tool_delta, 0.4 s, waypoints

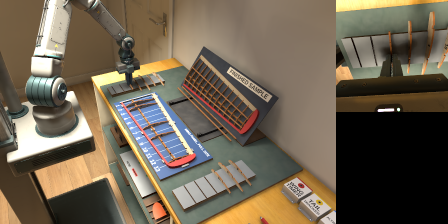R -188 746 1192, 1 100 0, 88 -1 47, 3. Base. Camera 801, 1 62 79, 100 -2 0

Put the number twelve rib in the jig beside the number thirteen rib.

R437498472500500479497 B500500500
